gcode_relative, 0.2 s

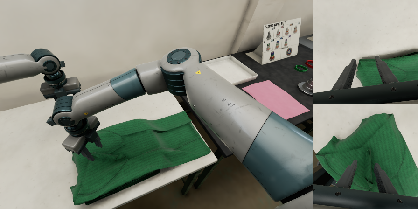R 413 256 137, -1 0 -100, 95 -31 0, 50. L 590 378 187, 0 0 -100, 31 -95 0, 55. Base. Head 0 48. Camera 135 4 737, 67 0 -75, 0 -100 0

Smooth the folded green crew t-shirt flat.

T1 G91 G1 X0.1 Y-0.8 Z-10.1
